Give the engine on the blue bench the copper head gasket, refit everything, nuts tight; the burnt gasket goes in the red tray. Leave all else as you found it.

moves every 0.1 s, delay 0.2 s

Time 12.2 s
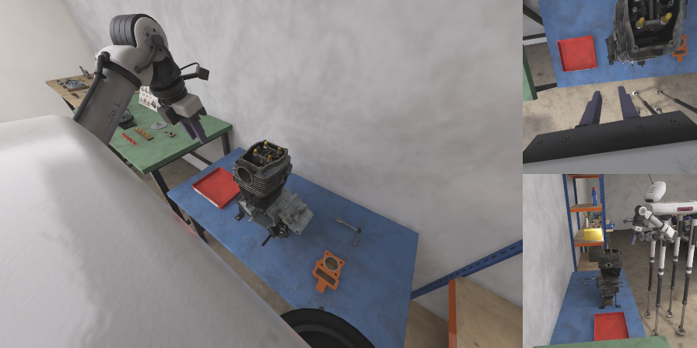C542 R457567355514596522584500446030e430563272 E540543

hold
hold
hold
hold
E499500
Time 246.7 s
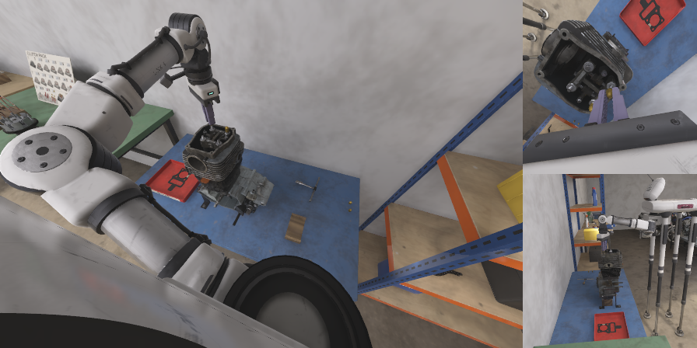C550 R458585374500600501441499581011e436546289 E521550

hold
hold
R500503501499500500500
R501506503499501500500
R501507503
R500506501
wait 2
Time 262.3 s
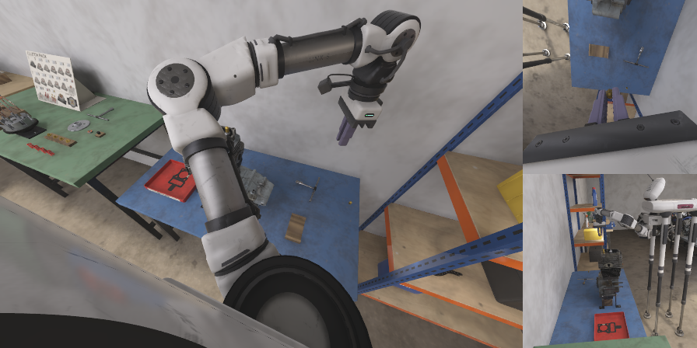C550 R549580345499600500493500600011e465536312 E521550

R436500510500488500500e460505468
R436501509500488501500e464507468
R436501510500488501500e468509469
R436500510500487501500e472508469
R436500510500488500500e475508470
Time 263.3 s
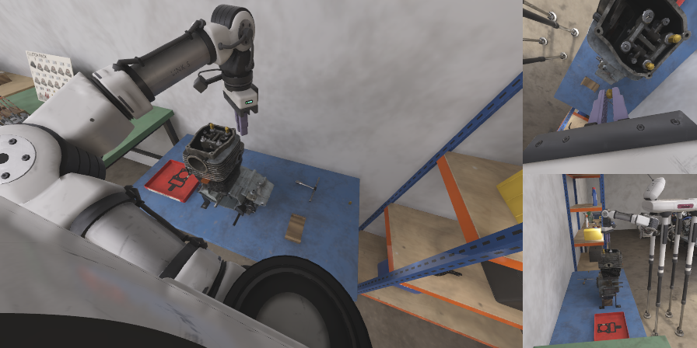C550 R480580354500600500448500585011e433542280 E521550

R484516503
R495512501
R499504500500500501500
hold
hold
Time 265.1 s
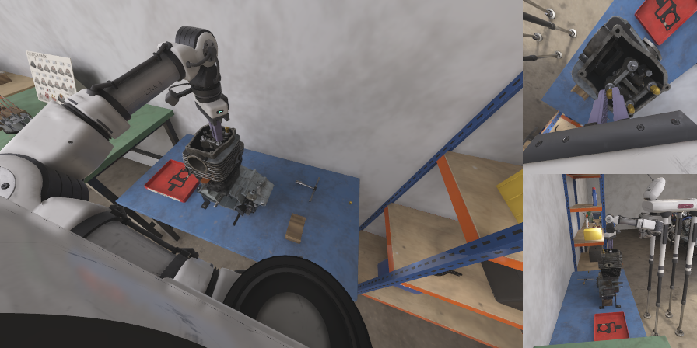C550 R467588356500600500441500581011e429547277 E521550

R500503501
R501503502
R500503502
R499503502
R499503501
R498503500
R499503499
R499503498
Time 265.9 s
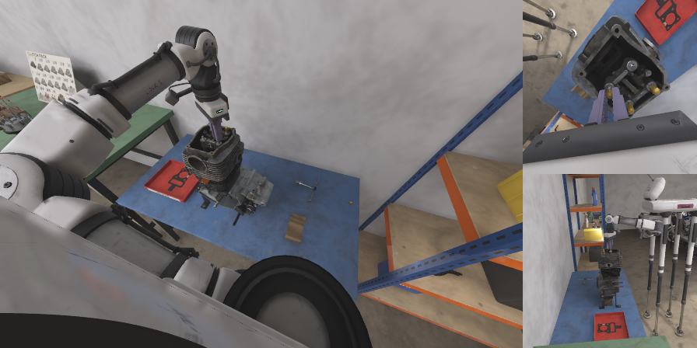C550 R467588356500600500441500581011e429548277 E521550

R501503498
hold
R502500500
R502499501
R502499502
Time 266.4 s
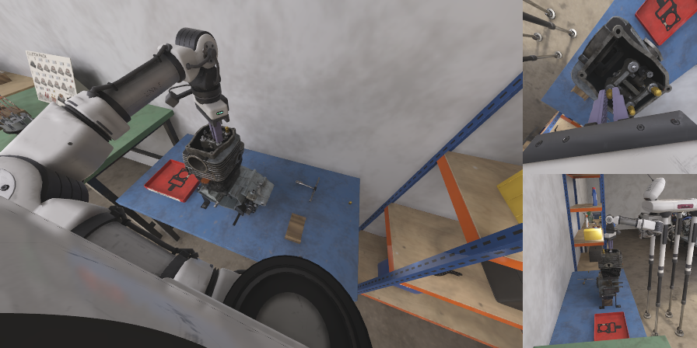C550 R467589356500600500441500581011e429548277 E521550

R501500502
hold
R501500501
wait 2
R501501500
R500503500500504500500
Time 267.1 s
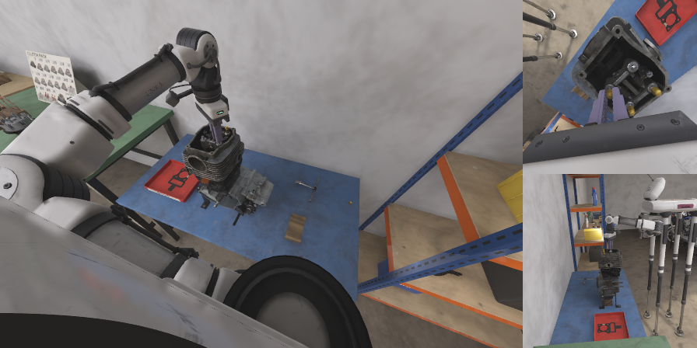C550 R467589356500600500441500581011e429548277 E521550

R500503500500523500500e498506501
R501501500500544500500
R501500500500555499500e496516504
R501500500500557499500e499503500
R501500500500557500500e500500499
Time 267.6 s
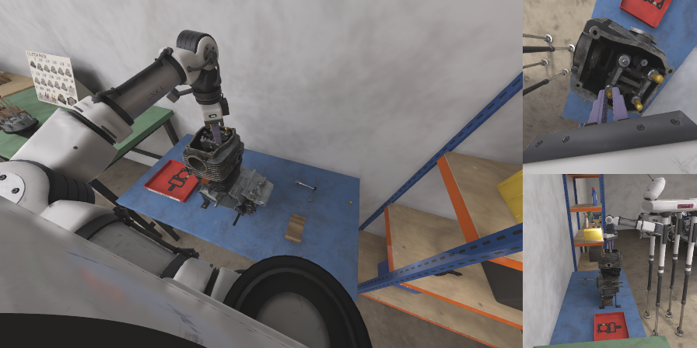C550 R467589356500600500491500600011e428553278 E521550

R501500500500556501500e500498498
R500500499499556501500e500499499
R500500499499556501500e499505502
R500500499499556500500e500499500
R500500499499556501500e501498501
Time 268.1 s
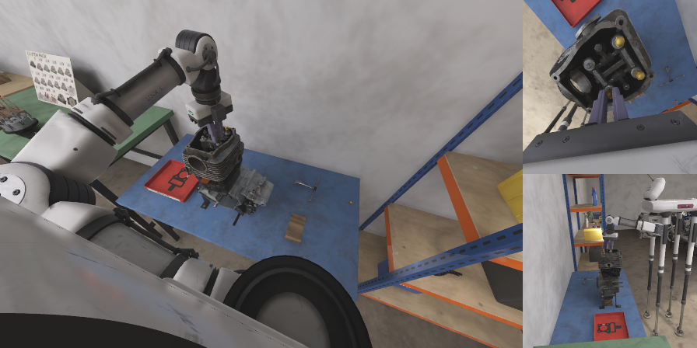C550 R467589356500600501582499557011e428553278 E521550

R500500499499556501500e501497499
R499500499499556501500e500498498
R499500499499556501500e499504501
R499500499499556501500e500499500
R499500500500556501500e500499500
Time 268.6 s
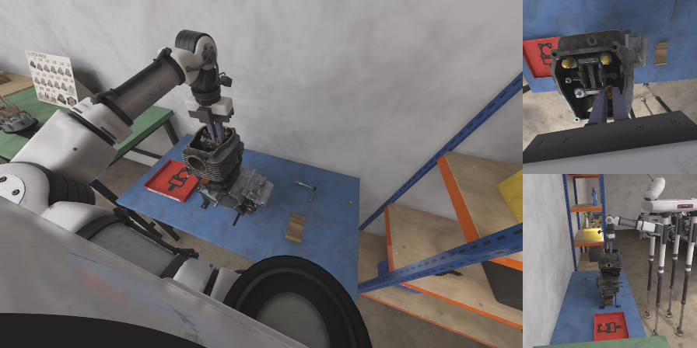C550 R467589356501600501591500458011e428552278 E521550

R499500500500556501500e500503502
R499500500500557501500e501499501
R499500500500557501500e500500500
R499500500500556502500e501495499
R499500501500552501500e501497500
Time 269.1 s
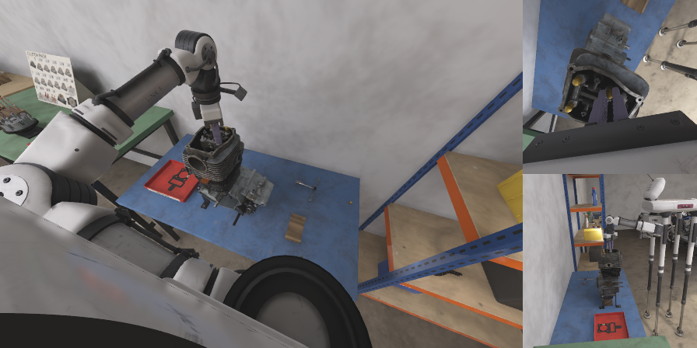C550 R467590356501600500508500400011e428553278 E521550

R499498501500533501500
R499496501
R499495501
hold
hold
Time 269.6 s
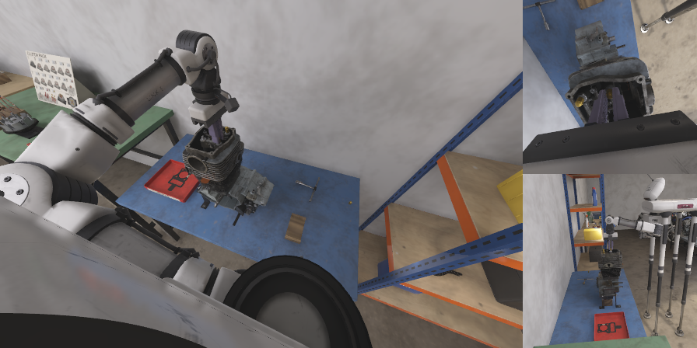C550 R467590356501600500459500409011e428552278 E521550

R500500500500500500500
hold
hold
hold
R500500500500500500514
R500500500500500500513
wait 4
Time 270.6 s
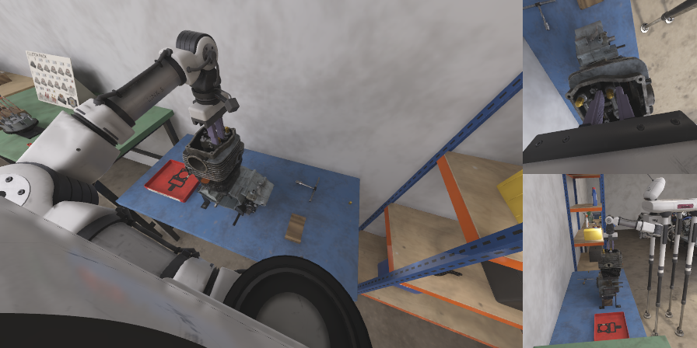C550 R467590356501600500459500409025e428553278 E521550

R500494500
R500479500501499500500
R509471500501498500500e507483502
R528477497500495500500e511480508
R547487495500492500500e514482514
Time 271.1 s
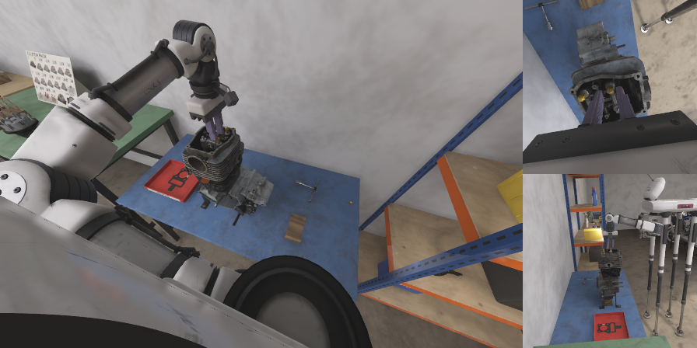C550 R468582356501600501460501408024e430549279 E521550

R558494494500490500500e516484518
R562498494500489500500
R563500494500489500500e519498531
R563500493500489500500
R563500493500489499500
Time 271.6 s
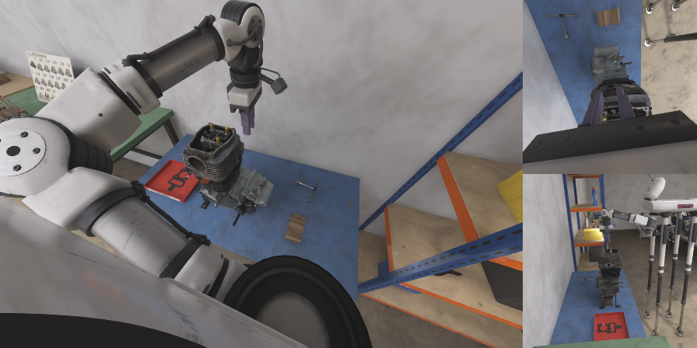C550 R498579353500600501478501403024e439542290 E521550

R563500493500489499500
R563499493501489499500e534497533
R563500494501489500500e538497533
R563500494500489499500e541503535
R563501494500488499500e544501532
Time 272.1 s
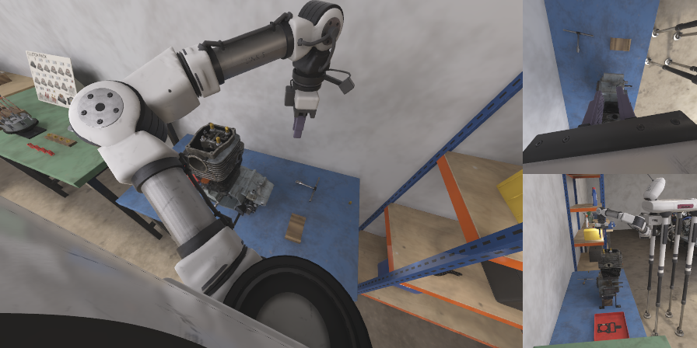C550 R532578350500600501498501400024e456538308 E521550

R562506495500487499500e547500528
R561512497500486500500e549507528
R559520500500485499500
R556528503501483499500
R550536506501482499500
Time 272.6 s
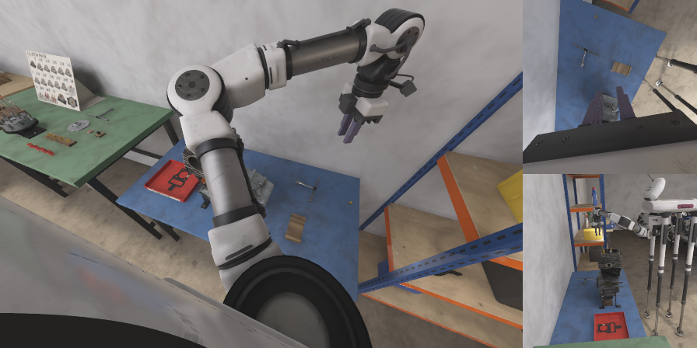C550 R566583349499600500523500403024e482541324 E521550

R544543509500481499500e538514514
R538549512500481499500e533517512
R533553513501481499500e530521511
R529555514501481499500e527525510
R527556515501480499500e528528509
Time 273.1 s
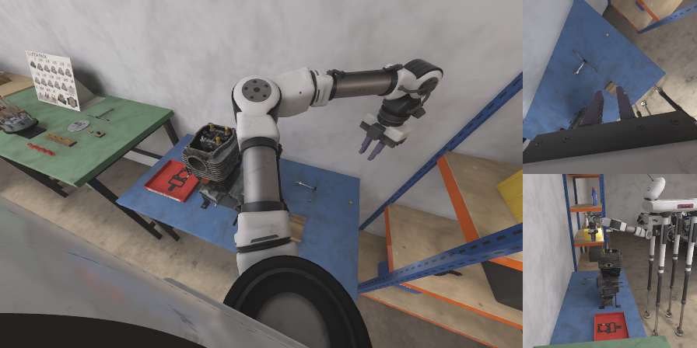C550 R589607354499600500555501416024e503549331 E521550

R526556515501480499500e528529507
R526556515500481499500e529530505
R527556515500481499500e532532503
R526557515501481499500e531532500
R524558514501483499500e530535498
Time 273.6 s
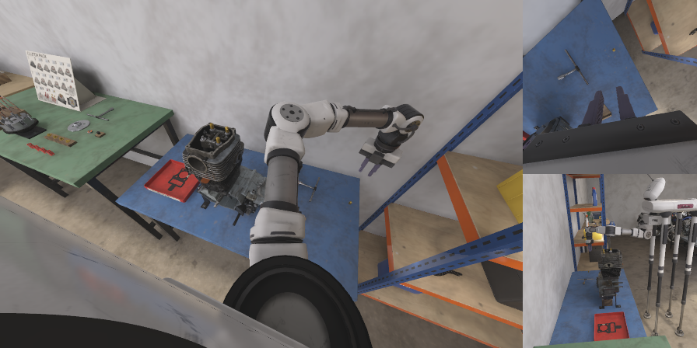C550 R604637361499600500581501441024e520565334 E521550

R520559513501485499500e528537497
R516561510501488499500e525535494
R511563508501491499500e523537493
R505562506500495499500e517537492
R501556503
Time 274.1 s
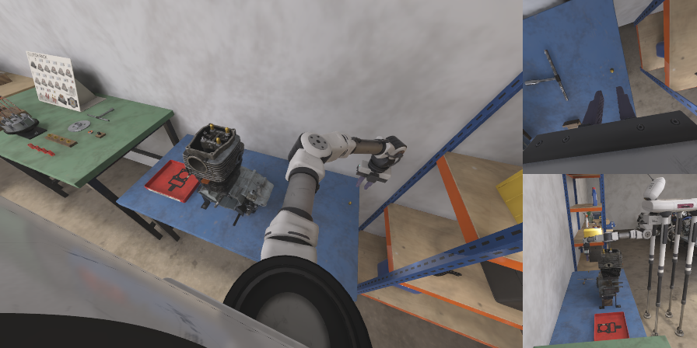C550 R614669367499600501593501464024e536584332 E521550

R499543502
R498529501501500500500
R499513501
hold
hold
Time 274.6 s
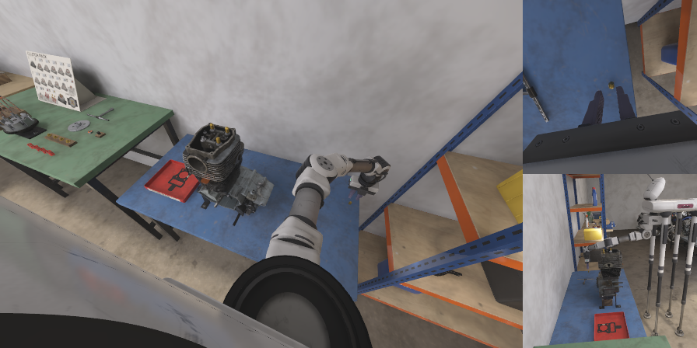C550 R614689367499600501594501465024e540597328 E521550

hold
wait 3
R500511498
R501522496499500499500
R501525497
R500519499
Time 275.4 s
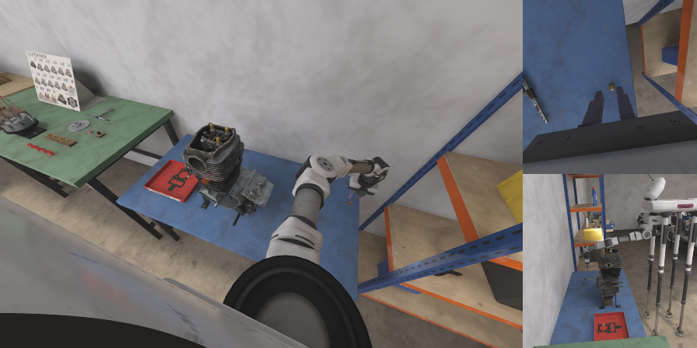C550 R614692367500600501594500465024e541600327 E521550

R500511499
hold
hold
R500500500500500500476
hold
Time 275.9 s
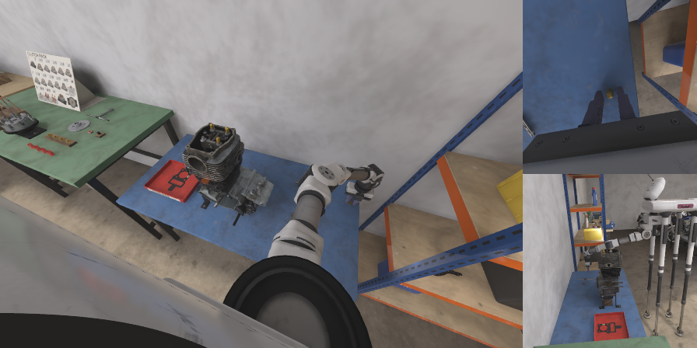C550 R614698366501600500594500465024e543603326 E521550

hold
hold
hold
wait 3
R500487500e497488505
R500471500500499500500e493478510
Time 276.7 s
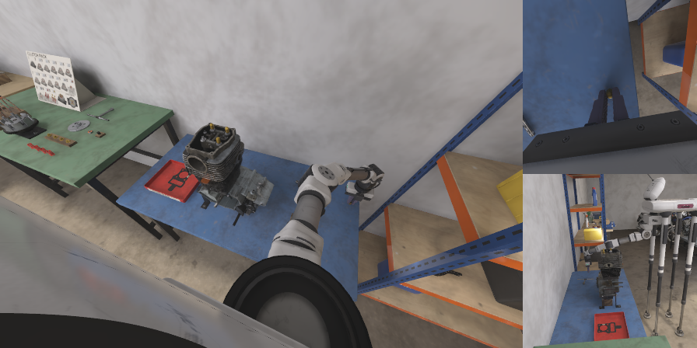C550 R614698366501600500594500465011e543603326 E521550

R500454501500494500500e488470512
R499444500500490500500e485467512
R497438499500488501500e484462510
R495436497499486501500e483462508
R490436494499483500500
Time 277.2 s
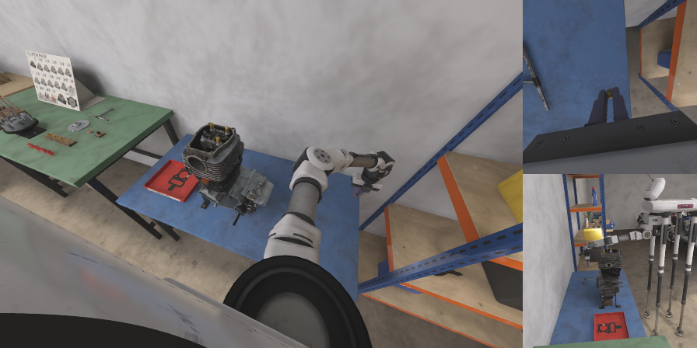C550 R614674366500600501597500477011e536587331 E521550

R484438492499482500500e473460506
R478440490500480500500e469458504
R474441487499479500500e467460502
R472442486499478500500e467461499
R472443486499478500500e468463496
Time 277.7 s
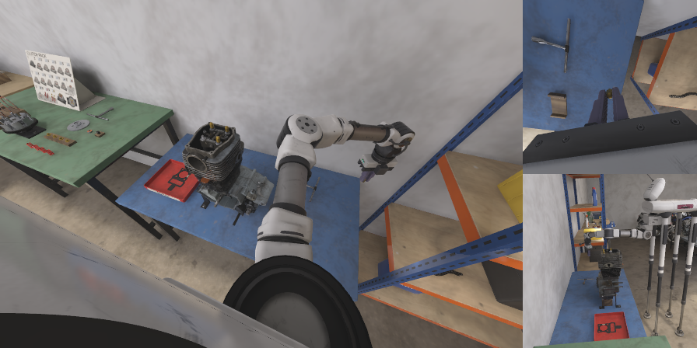C550 R605641361500600501599500512011e521565334 E521550

R472443486499478500500e469462492
R471443486499478501500e469471492
R471443486499478501500e469485494
R470444487500479500500e469490495
R466446489500479500500e467485491
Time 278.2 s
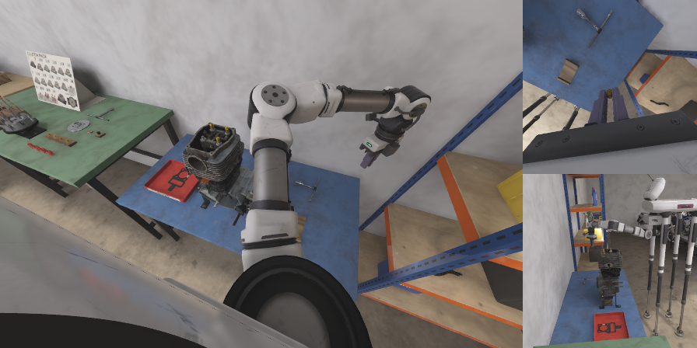C550 R589610354500600500586500550011e503549331 E521550

R460450491499479500500e465489490
R453456493499480500500e460492488
R447463497499482500500e456488483
R442472500500484500500e452488478
R438481503500486500500e451494476
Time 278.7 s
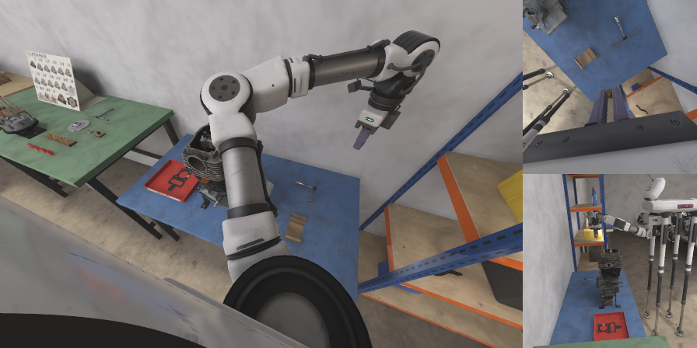C550 R567585349500600500563500578011e482542324 E521550

R436490506499488500500e451500475
R435496509499490501500e453504474
R435499510499492501500e456508473
R435500509500493500500e459506470
R435500509500492500500e462502466
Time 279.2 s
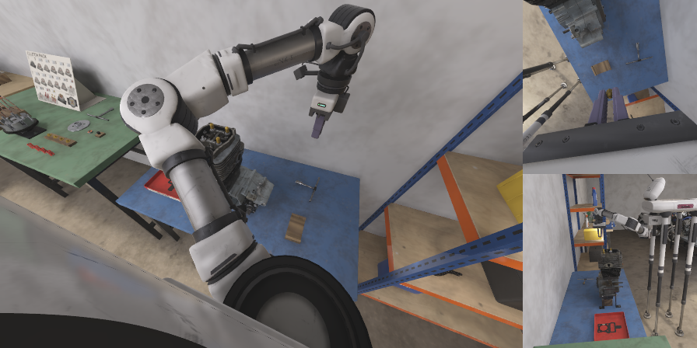C550 R533579352500600500545500589011e457542310 E521550

R435500509500492500500e467503467
R435501510500492501500e471507470
R435501510500492501500e475508472
R436500509499492500500e478508474
R436500509500493500500e481508476
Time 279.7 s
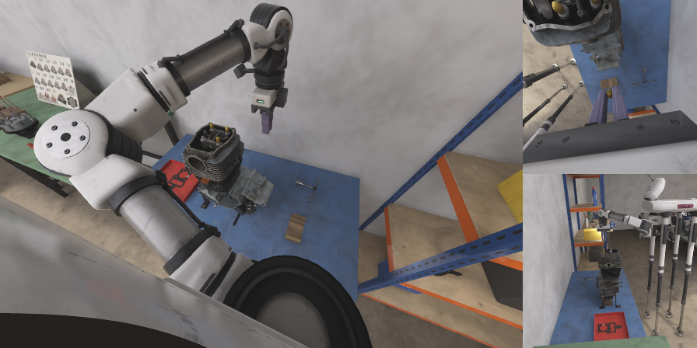C550 R498580356500600500532500595011e439546293 E521550

R436501510500493501500e485507479
R436501509500492501500e488506481
R440501509500492501500e490505483
R446503508500494501500e494498486
R465510505500496501500e497493488
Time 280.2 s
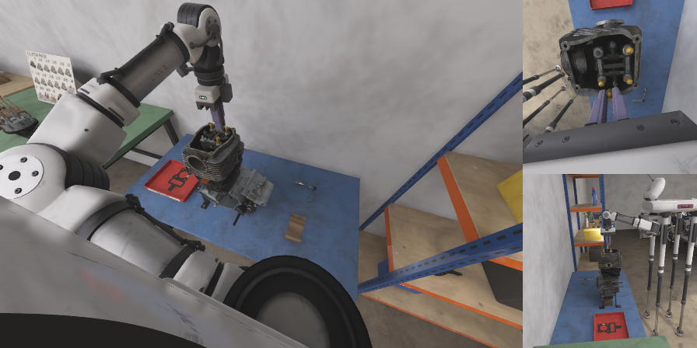C550 R463580360500600500518500598011e431550282 E521550

R483515503e498496492
R495511501
hold
hold
hold
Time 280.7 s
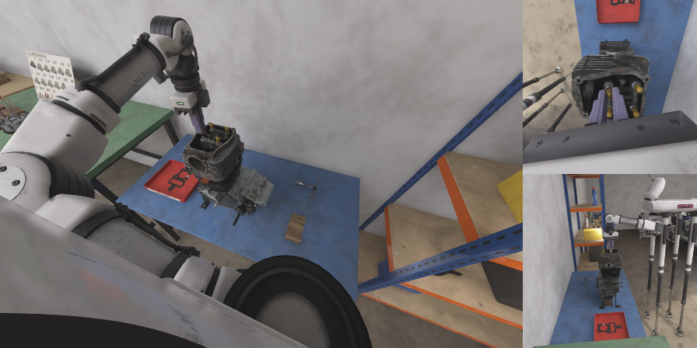C550 R453585362499600500514500599011e430548278 E521550

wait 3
R500504499500499499500
R500508499
R499509499
R500507499
hold
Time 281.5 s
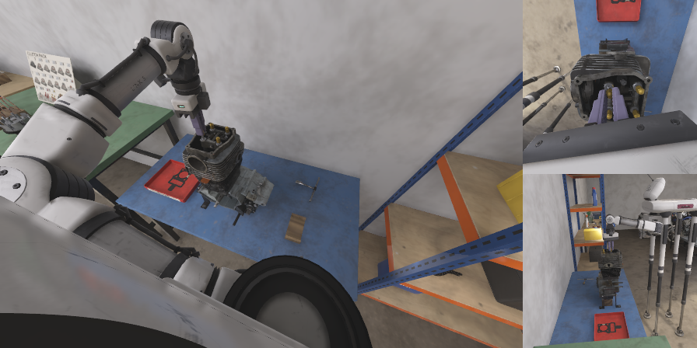C550 R453587361500600500513500599011e429550278 E521550

R500503500
hold
hold
R501502500
R501503501501504500500
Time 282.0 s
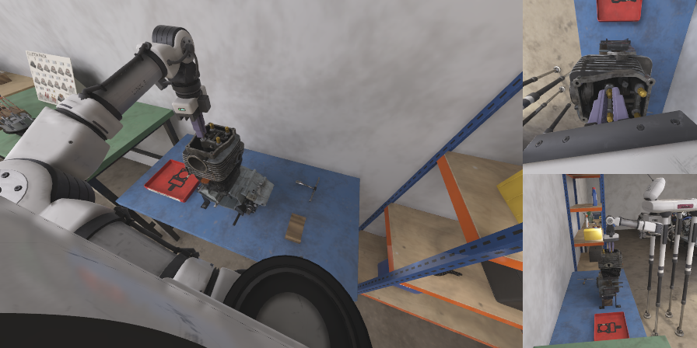C550 R453588361500600500513500599011e429551278 E521550

R501503501500523500500
R502501501500544500500e498509503
R502501501500555500500e500498499
R502501501500557500500e501497500
R502501500500557500500e499504500
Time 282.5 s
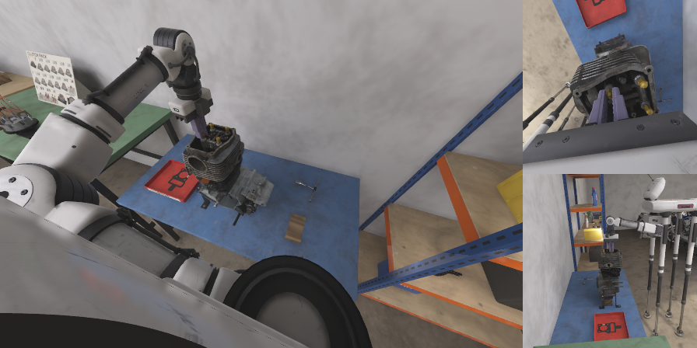C550 R453590361500600500562500578011e428553278 E521550

R501501500499557500500e501498501
R501501500499557500500e501497500
R501501500500557500500
R501501500500557500500e500501501
R501501500500557501500e501495499
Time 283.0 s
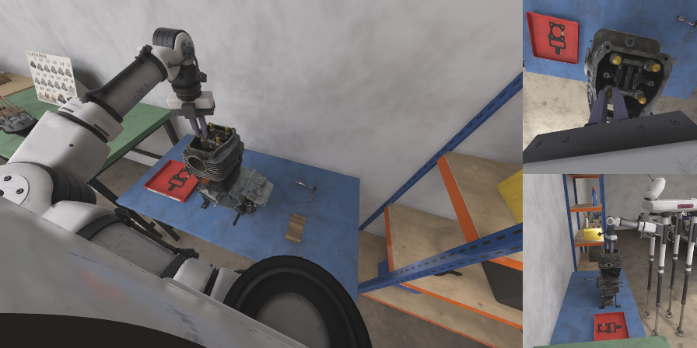C550 R453589361501600501599500485011e428553278 E521550

R501501500500557501500
R501501500499556501500e500501501
R500501500499556501500e501495499
R500501500500557500500e500501501
R500501501500557500500e500500500
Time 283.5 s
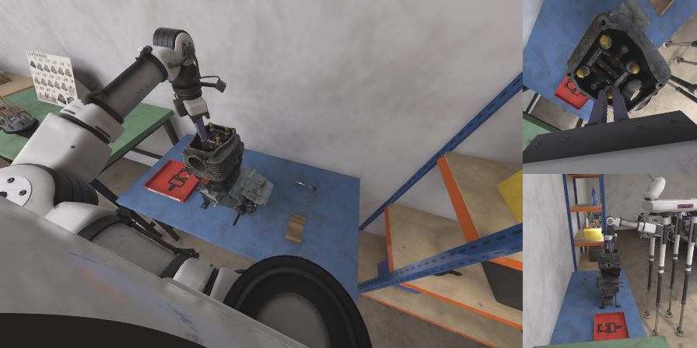C550 R453590361500600500536500407011e428552278 E521550

R500501501500556501500e501496499
R500501501500556501500
R500501501500556501500e500501501
R500501501500556500500e501495499
R500500501500552500500
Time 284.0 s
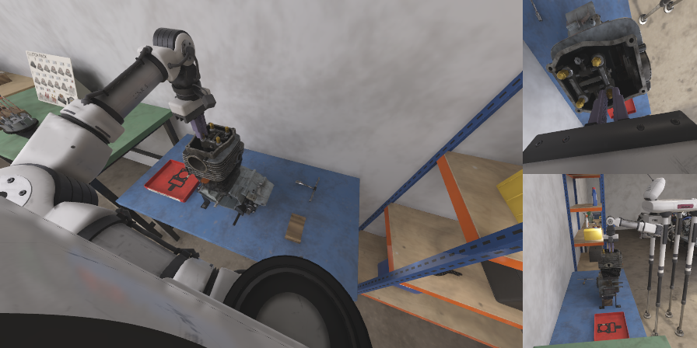C550 R453589361500600500437500422011e428553278 E521550

R500498501500533500500
R500496502500512500500e501498501
R500495502e502495501
hold
hold
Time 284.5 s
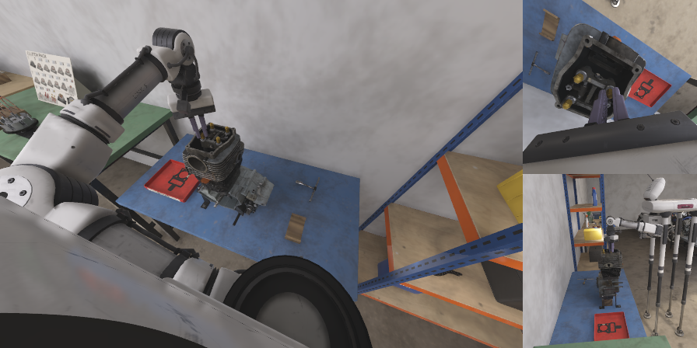C550 R453589361501600500407501463011e428553278 E521550

hold
R500500500500500500500
hold
hold
hold
R500500500500500500514
R500500500500500500513
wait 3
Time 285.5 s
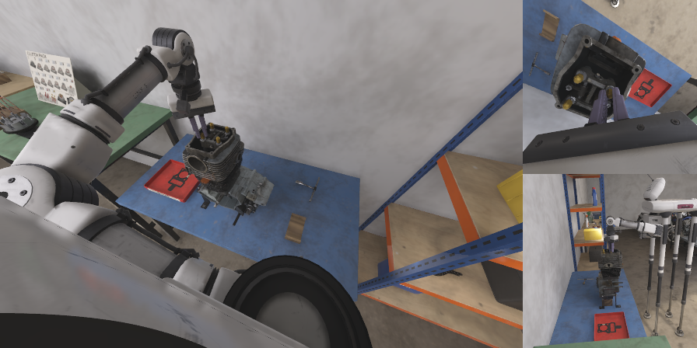C550 R453589361501600500407501463024e428553278 E521550

hold
R500494500
R500479501501499500500
R506468502501497500506e508482503
R520468502502491500500e511477506
R536477503503483500500e511480507
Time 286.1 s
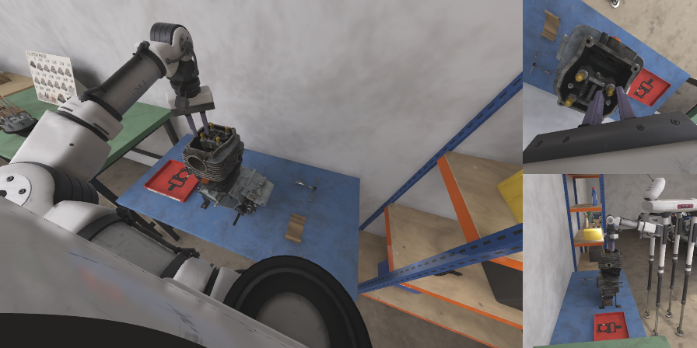C550 R453583361501600501408501462024e430549279 E521550

R551492504504476500500e512484510
R560503505505472500500e512493517
R563508506506469500500e513499524
R563509506506467500500e517494525
R562509505506466500500e521495529
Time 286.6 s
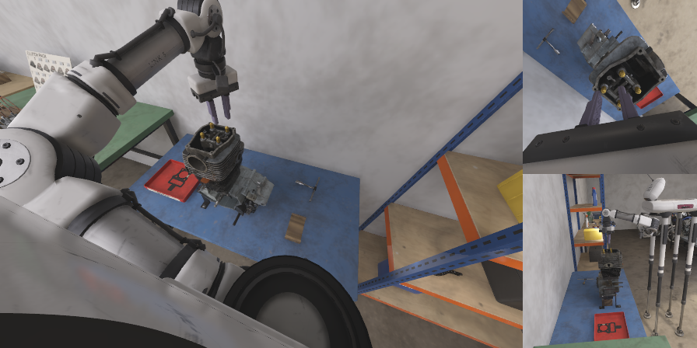C550 R478577363498600507429504429030e436543287 E521550

R561510505506464499500e525497532
R561513506507462499500e529501536
R560515506507460499500e534500537
R560517506508458499500e539498536
R558520506510455498500e543504537
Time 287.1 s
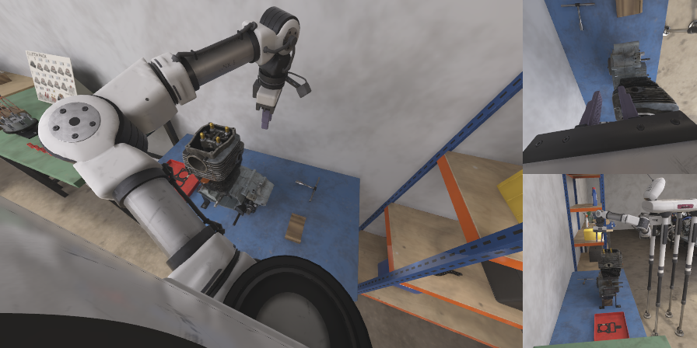C550 R511583367490598515488513402030e451541304 E521550

R555526507511452498500e547505535
R551532508512451498500e550502531
R547538509513450498500e551503527
R542543509515451498500e550511525
R536549511516453498500e547517522
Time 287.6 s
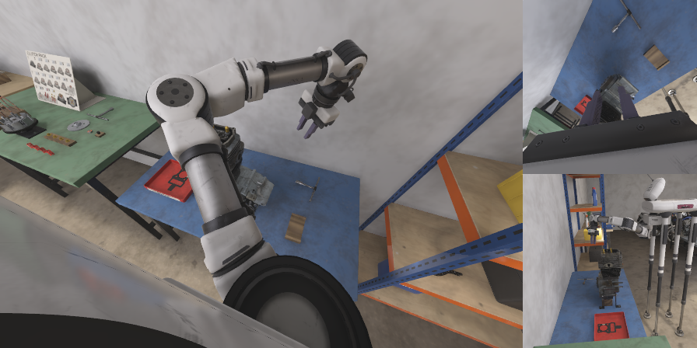C550 R540597371476595519566530431030e477542322 E521550

R530553512517455497500e543522519
R525555512517458496500e539528517
R521557512517462496500e535531514
R518559513517465497500e534536512
R516560513517467497500e533538509
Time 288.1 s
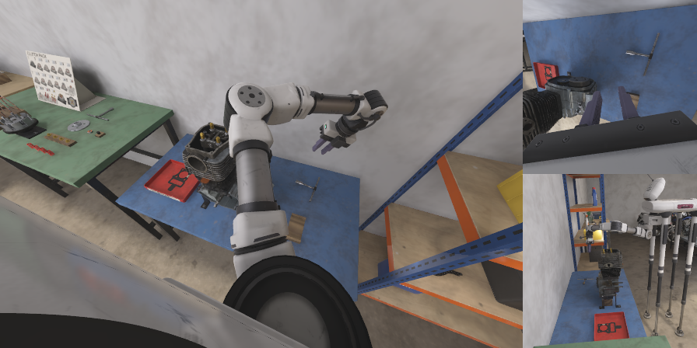C550 R557625377462590520593536512030e500555333 E521550

R514561513517469496500e531538506
R513561514517471495500e528541503
R511561514517473495500e528543501
R510562514517476496500e531544497
R509560513516479498500e532544492
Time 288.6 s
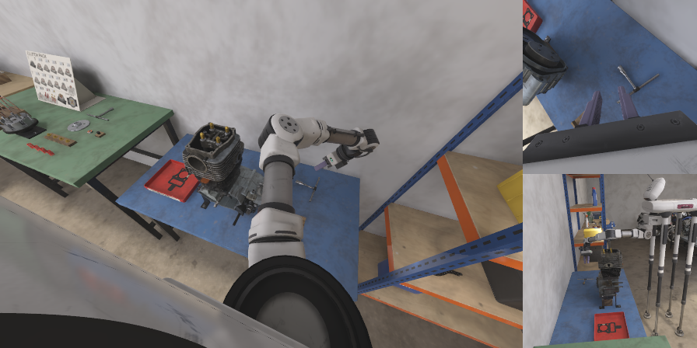C550 R566657384454586523569518570030e518577336 E521550

R506554510512484499500e531541490
R502542505507491499500e522530492
R500528502
R499513501501499499500
hold
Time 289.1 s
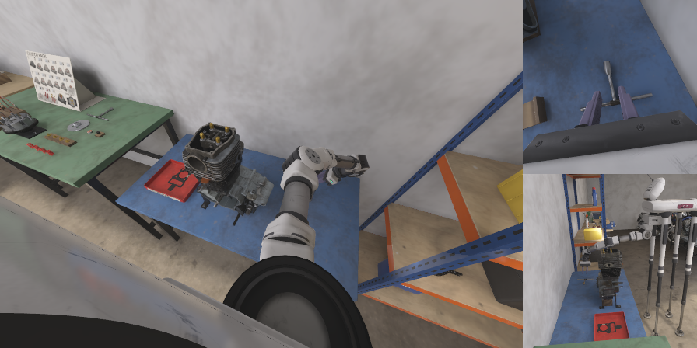C550 R569684389448581527546500589030e532595331 E521550

hold
hold
hold
hold
hold
R497510502499505500500
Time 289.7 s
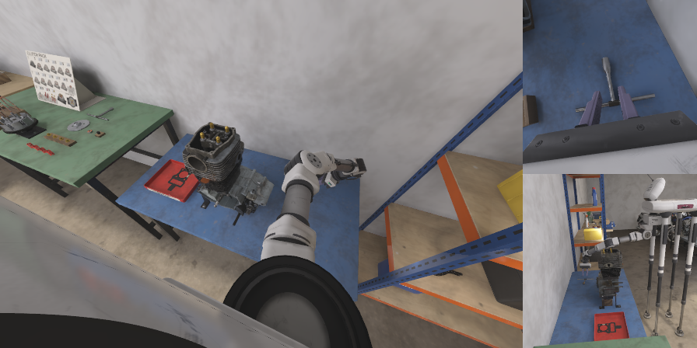C550 R569686389448581527545499589030e532595331 E521550

R494520503499510500500
R492524503499510500500
R494521502500507499500
R496517502500504499500
R497514502
